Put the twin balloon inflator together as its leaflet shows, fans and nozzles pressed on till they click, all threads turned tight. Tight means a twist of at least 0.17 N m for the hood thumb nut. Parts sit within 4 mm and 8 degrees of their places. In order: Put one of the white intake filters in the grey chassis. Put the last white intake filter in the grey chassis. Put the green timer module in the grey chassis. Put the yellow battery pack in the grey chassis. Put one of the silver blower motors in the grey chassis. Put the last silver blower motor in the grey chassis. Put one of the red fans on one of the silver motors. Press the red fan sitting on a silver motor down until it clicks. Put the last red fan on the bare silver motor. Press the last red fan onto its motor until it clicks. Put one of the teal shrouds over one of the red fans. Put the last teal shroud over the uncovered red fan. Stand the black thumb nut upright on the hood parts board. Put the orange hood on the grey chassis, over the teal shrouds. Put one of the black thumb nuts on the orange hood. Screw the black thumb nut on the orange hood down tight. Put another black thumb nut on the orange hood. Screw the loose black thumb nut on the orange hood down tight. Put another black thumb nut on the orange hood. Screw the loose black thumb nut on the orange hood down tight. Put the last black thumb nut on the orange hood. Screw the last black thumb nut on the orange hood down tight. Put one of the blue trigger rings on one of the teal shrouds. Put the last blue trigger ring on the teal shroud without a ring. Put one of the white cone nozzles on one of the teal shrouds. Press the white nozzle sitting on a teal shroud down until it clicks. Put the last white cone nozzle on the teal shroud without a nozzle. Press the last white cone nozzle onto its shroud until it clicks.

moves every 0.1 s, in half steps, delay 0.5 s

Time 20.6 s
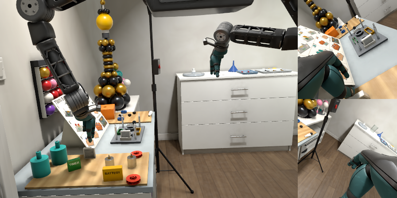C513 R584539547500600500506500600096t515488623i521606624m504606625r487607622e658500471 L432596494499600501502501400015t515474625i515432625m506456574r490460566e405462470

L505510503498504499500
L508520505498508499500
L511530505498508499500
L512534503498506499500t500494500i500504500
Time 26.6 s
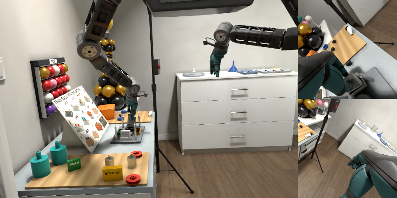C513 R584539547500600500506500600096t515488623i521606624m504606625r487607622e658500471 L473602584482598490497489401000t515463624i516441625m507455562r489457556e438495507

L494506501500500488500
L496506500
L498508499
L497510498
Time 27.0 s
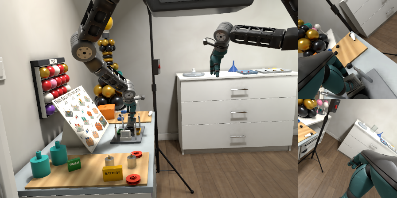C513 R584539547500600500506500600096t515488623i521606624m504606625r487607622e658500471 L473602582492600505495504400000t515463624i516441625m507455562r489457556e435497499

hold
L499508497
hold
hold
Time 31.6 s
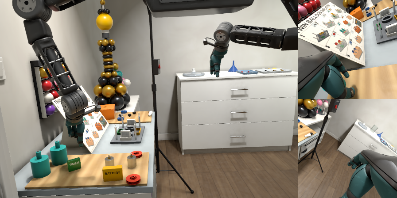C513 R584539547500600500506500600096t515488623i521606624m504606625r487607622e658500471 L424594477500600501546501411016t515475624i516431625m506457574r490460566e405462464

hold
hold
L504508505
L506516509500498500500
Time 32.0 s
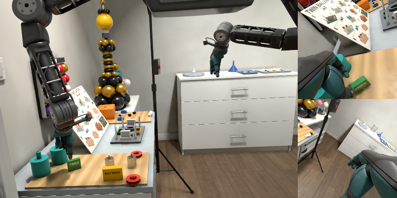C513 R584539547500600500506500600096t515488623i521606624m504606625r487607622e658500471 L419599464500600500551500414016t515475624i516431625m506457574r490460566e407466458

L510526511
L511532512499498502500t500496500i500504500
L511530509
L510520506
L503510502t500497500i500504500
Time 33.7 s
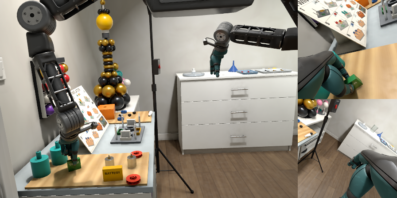C513 R584539547500600500506500600096t515488623i521606624m504606625r487607622e658500471 L422608467500600499552500415004t515468624i516441626m506457574r490460566e411474456

L505452518501494498500m500500497r500500497
L512444536501490498500
L524452567503482495500m500500497r500499497
L532466594504472493500
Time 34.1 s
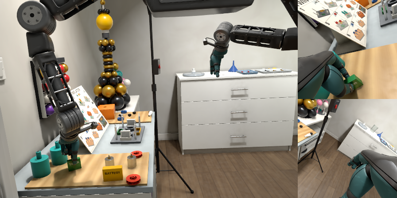C513 R584539547500600500506500600096t515488623i521606624m504606625r487607622e658500471 L422607467500600499552500415001t515466624i517442625m506457571r490460563e411474456

L539474610503468492500m500500497r500499498
L540476616504468490500
L538476615504468490500m500499498r500499499
L538476615502466489500
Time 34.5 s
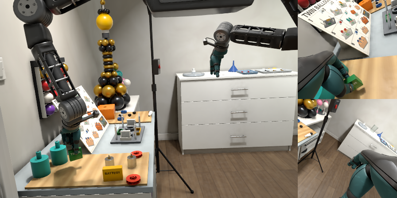C513 R584539547500600500506500600096t515488623i521606624m504606625r487607622e658500471 L424597472501600500557500418001t515466624i516442625m506456568r490460559e407467460

L540476616500466488500
L540476616499466490500m500499499r500499499
L541476614499468490500e514536526
L540478613499468490500e519542529
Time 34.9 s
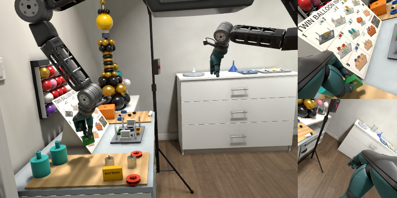C513 R584539547500600500506500600096t515488623i521606624m504606625r487607622e658500471 L432591495507600504574497433001t515466624i516442625m506456564r490459557e405463466

L538476615500466488500e526550531
L540478613500466488500e532558532
L539482610498468489500e538562536
L535488601498472489500e545560541
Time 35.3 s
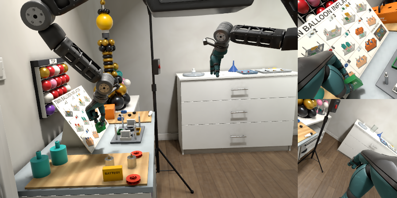C513 R584539547500600500506500600096t515488623i521606624m504606625r487607622e658500471 L441586520514599506588491454002t515466624i516442625m506455563r490457556e406467470

L525514575498480492500e544554535
L514544545499488497500e543550525
L507568519500494500500e541544514
L504576505t503485495
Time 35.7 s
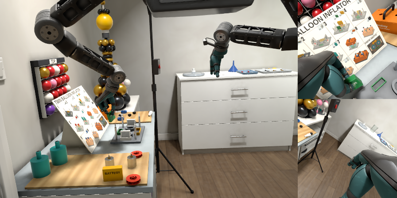C513 R584539547500600500506500600096t515488623i521606624m504606625r487607622e658500471 L449581545520597510596483477002t515466624i516442625m507454563r490457556e412478476

L500566500
L498544499
L498522499
hold
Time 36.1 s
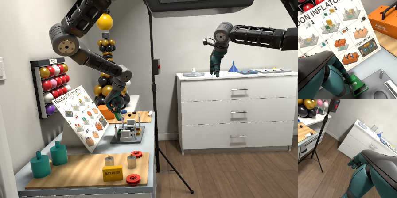C513 R584539547500600500506500600096t515488623i521606624m504606625r487607622e658500471 L454586559523597511597478490002t515466624i516442625m507454563r490457556e421490484

hold
hold
hold
L500504500
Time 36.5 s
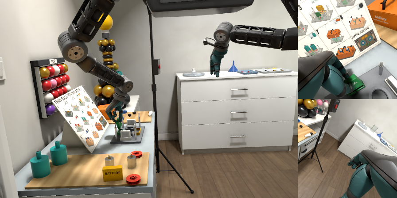C513 R584539547500600500506500600096t515488623i521606624m504606625r487607622e658500471 L454598559523597511597478490002t516466624i516442625m507454563r490457556e428497485

L501508498499498502500
L501510498498498503500
L500508500
L499506502
L497506501
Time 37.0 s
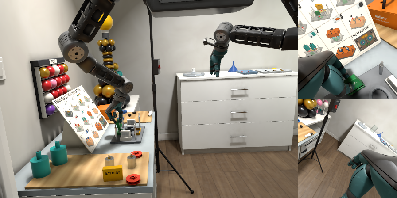C513 R584539547500600500506500600096t515488623i521606624m504606625r487607622e658500471 L455598559523597512597478490002t516466624i516442625m507454563r490457556e429497485

L496506500
L496504500
L498504499500498504500
L504502498500498512500
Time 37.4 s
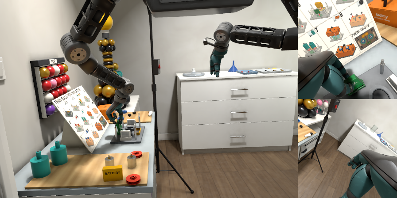C513 R584539547500600500506500600096t515488623i521606624m504606625r487607622e658500471 L455600559522597511597479491002t516466624i516442625m507454563r490457556e430498486

L509500496500498519500
L510500499497498524500
L511502502492498523500
L510504504485498519500
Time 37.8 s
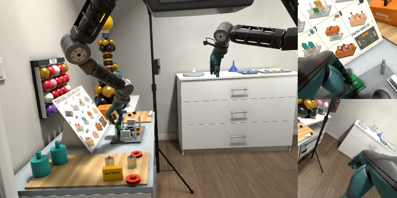C513 R584539547500600500506500600096t515488623i521606624m504606625r487607622e658500471 L454601559521597511598480491002t516466624i516442625m507454563r490457556e430499486

L506504506483498513500
L502504508484498506500
L500504504489500502500
L501506503
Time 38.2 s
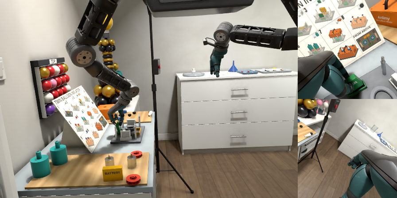C513 R584539547500600500506500600096t515488623i521606624m504606625r487607622e658500471 L455602558507599509600493493002t516466624i516443625m507454563r490457556e435502487

L502506501
L501506503
L501504503
hold
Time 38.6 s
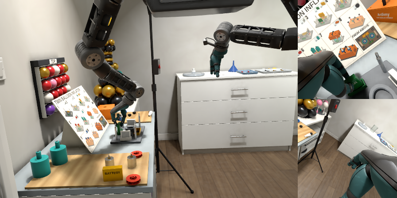C513 R584539547500600500506500600096t515488623i521606624m504606625r487607622e658500471 L456603559499600498600501495002t516466624i516443625m507454563r490457556e442505493

hold
L499502502
L500506500t502486495i502513495
L501510498t502486496
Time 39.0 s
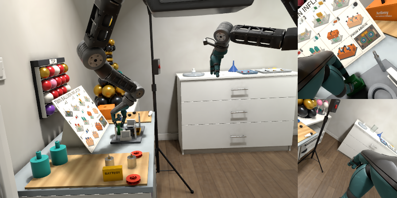C513 R584539547500600500506500600096t515488623i521606624m504606625r487607622e658500471 L456604559499600497600501494002t516466624i516443625m507454563r490457556e443505494

L501512498t502487496i502512496
L501512498
L500508500i502511496
hold
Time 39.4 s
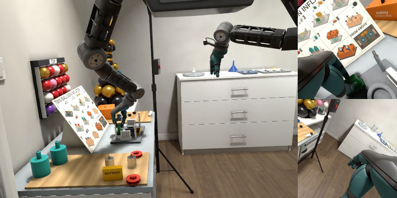C513 R584539547500600500506500600096t515488623i521606624m504606625r487607622e658500471 L456604560499600497600501494002t516466624i516443625m507454563r490457556e444505494

Lt502488496
Li501511496
Lt502491497i501508497
L500502500t500497499i500503499
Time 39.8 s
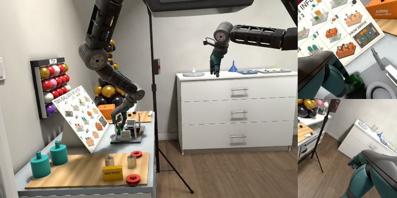C513 R584539547500600500506500600096t515488623i521606624m504606625r487607622e658500471 L456606559499600497600501494002t516466624i516442625m507454563r490457556e445506494

L500498500t500501500i500499500e494496506
Lt500503500i500497500
L499496502t500504500i500496500
L500484500
L500466500t500505500i500493500m500501503r500501503
L498440499t500508500i500490500m500501504r500502506
L499420497i499491500m500501507r500503507
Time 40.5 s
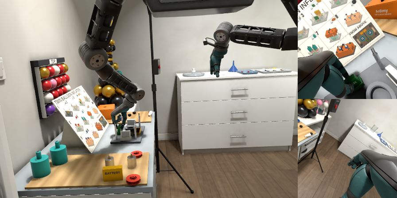C513 R584539547500600500506500600096t515488623i521606624m504606625r487607622e658500471 L456606559499600497600501494004t516467624i516441625m507454563r490457556e445506495

L500418488500504500500m500500506r500501506
L500432469500510500500m500500506r500500504
L502460433500524500500t500501501m500501504e439460461
L503488398498536499500r500500502e435452449
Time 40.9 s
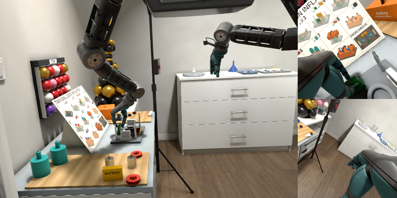C513 R584539547500600500506500600096t515488623i521606624m504606625r487607622e658500471 L456603560499600497600501494011t516472624i516437625m507455563r490457556e442504494

L506506376499544497500
L507512369499548497500m500500501
L507514367499548497500
L506514368501548498500
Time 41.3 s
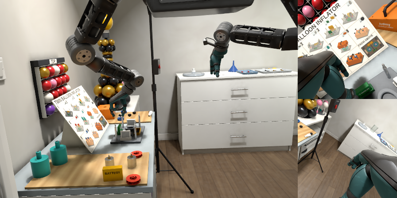C513 R584539547500600500506500600096t515488623i521606624m504606625r487607622e658500471 L456586557499600498600501491021t515478624i515428625m507456571r490460564e432499490

L506514368501548498500e468456465
L507514367499548497500
L506514368499548497500
L507514367501548498500
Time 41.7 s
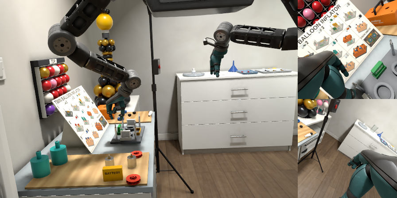C513 R584539547500600500506500600096t515488623i521606624m504606625r487607622e658500471 L457586532499600498592500461021t515479625i515428625m507457574r490460566e419489478

L506514368501548498500
L506514368501550498500
L506514368500550500500e504500474
L506514368501548498500
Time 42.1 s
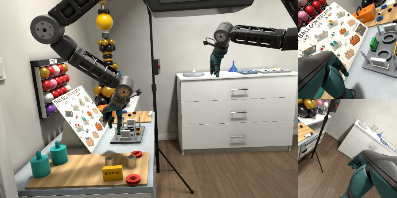C513 R584539547500600500506500600096t515488623i521606624m504606625r487607622e658500471 L458589504499600499573500431022t515479625i515428625m507457574r490460566e412479469

L506518378501544498500
L505522392500540500500
L504524427500528500500
L503522462500514500500
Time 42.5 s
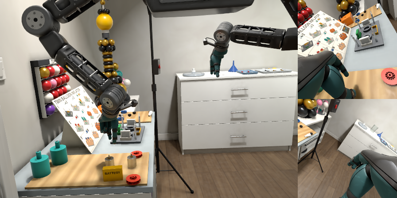C513 R584539547500600500506500600096t515488623i521606624m504606625r487607622e658500471 L459592476500600500543500410022t515479625i515428625m507457574r490460566e411476462

L500514488
hold
hold
L499500502
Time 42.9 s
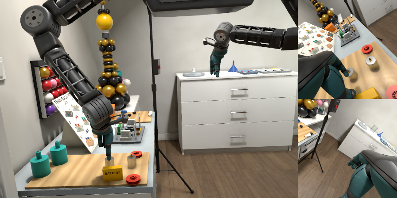C513 R584539547500600500506500600096t515488623i521606624m504606625r487607622e658500471 L461596450500600500512500401022t515479625i515428625m507457574r490460566e414479455

L500502500
L504508500
L509518501498496499500
L511528502
L513532501t500494500i500503501
